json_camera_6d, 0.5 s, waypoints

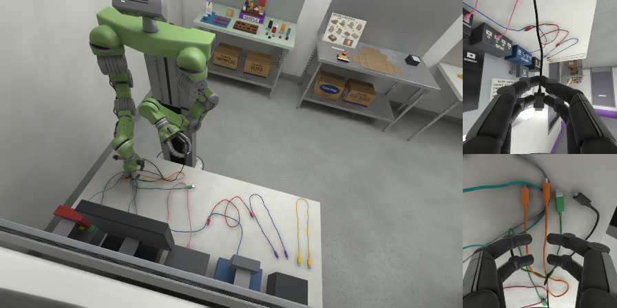R -514 104 1151, -10 57 81, 16 -80 58, 20, tips 18 -18 131, 18 18 130, -18 18 130, -18 -18 130. L -214 -1 967, 59 80 12, 65 -56 51, 0, tips 19 4 146, 18 -4 146, -18 -15 145, -18 14 146. Base. Camera 1124, 14 -57 -81
{"right": {"position": [-0.514, 0.104, 1.151], "rotation": [-0.982, -0.191, 0.010, 0.161, -0.796, 0.583], "gripper": 0.020, "thumb": [0.018, -0.018, 0.131], "index": [0.018, 0.018, 0.130], "middle": [-0.018, 0.018, 0.130], "ring": [-0.018, -0.018, 0.130]}, "left": {"position": [-0.214, -0.001, 0.967], "rotation": [-0.471, 0.225, 0.853, 0.654, -0.560, 0.509], "gripper": 0.000, "thumb": [0.019, 0.004, 0.146], "index": [0.018, -0.004, 0.146], "middle": [-0.018, -0.015, 0.145], "ring": [-0.018, 0.014, 0.146]}, "base": [0.000, 0.000, 0.000]}

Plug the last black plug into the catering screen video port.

{"right": {"position": [-0.494, 0.131, 1.172], "rotation": [-0.972, -0.234, 0.003, 0.191, -0.786, 0.588], "gripper": 0.005, "thumb": [0.018, -0.012, 0.131], "index": [0.018, 0.008, 0.130], "middle": [-0.018, 0.010, 0.130], "ring": [-0.018, -0.008, 0.130]}, "left": {"position": [-0.214, -0.001, 0.967], "rotation": [-0.471, 0.225, 0.853, 0.654, -0.560, 0.509], "gripper": 0.000, "thumb": [0.019, -0.034, 0.116], "index": [0.018, 0.046, 0.096], "middle": [-0.018, 0.036, 0.104], "ring": [-0.018, -0.037, 0.102]}, "base": [0.000, 0.000, 0.000]}
